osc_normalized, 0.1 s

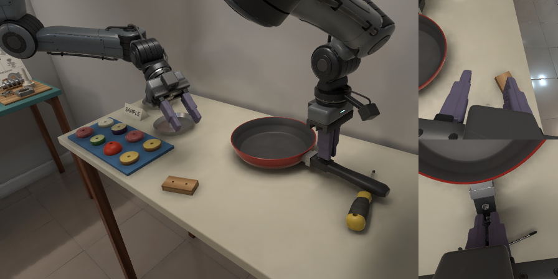R 496 -309 67, 0 0 -100, 100 7 0, 8. L 281 -72 143, 0 -77 -64, -100 0 0, 45. Base. Camera -15 -672 475, 43 74 -51, 82 -56 -12

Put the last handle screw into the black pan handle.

[0.000, -0.001, -0.014, 0.000, 0.000, 0.000, 0.88, 0.000, 0.000, 0.000, 0.000, 0.000, 0.000, 0.04, 0.000, 0.000, 0.000]
